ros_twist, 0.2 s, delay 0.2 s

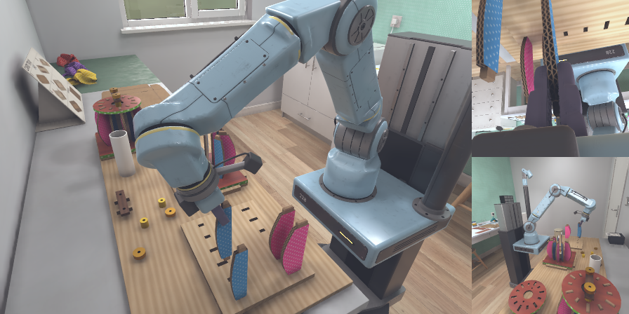R 531 123 179, -39 0 -92, 1 -100 0, 7. Base. Camera 677 475 540, -38 -76 -53, -89 45 0

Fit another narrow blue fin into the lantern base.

twist: {linear: {x: -0.024, y: -0.272, z: 0.000}, angular: {x: 0.00, y: 0.00, z: 0.00}}
gripper: {position: 0.004}
cmd_vel: {linear: {x: 0.000, y: 0.000}, angular: {z: 0.00}}
